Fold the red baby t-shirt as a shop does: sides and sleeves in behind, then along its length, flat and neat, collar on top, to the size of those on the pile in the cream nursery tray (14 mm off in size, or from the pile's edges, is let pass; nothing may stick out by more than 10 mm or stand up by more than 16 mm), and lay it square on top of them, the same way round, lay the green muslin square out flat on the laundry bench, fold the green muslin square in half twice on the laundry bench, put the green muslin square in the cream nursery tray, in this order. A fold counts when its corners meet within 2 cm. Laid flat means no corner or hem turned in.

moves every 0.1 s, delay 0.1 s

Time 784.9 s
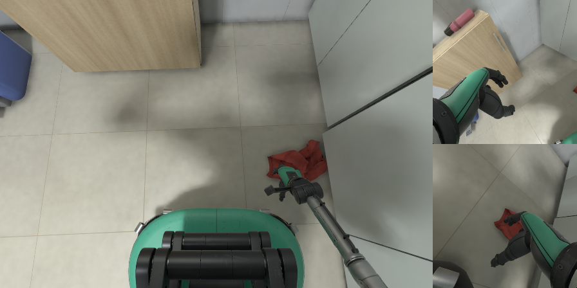C576 R561707260500594466500534594095t515492624i524602625m506602625r490540566l478539559e572589199 L450536296514599495491497400054t515488624i524418625m507419625r490460566l478461559e373524237 E500546

B506495501
B514488500
B522480500
B528475500
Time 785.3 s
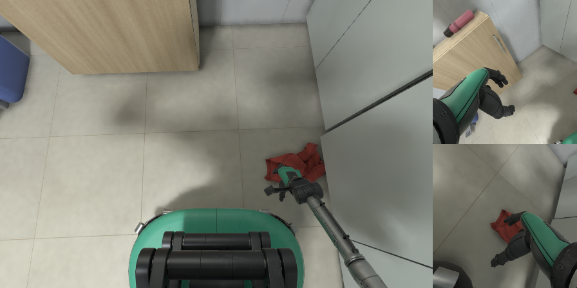C576 R561706261500594466500534594095t515492624i524602625m506602625r490540566l478539559e572589198 L450536296514599496491497400054t515488624i524418625m507419625r490460566l478461559e372524236 E500546

B532473500
B531473500
B527476500
B520482500
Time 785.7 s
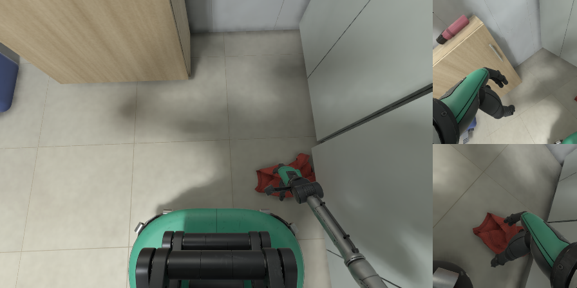C577 R560707260500594466500534594095t515492624i524602625m506602625r490540566l478539559e571589197 L450536296514599495491496400054t515488624i524418625m507419625r490460566l478461559e372524235 E500546

B512490500
hold
hold
hold
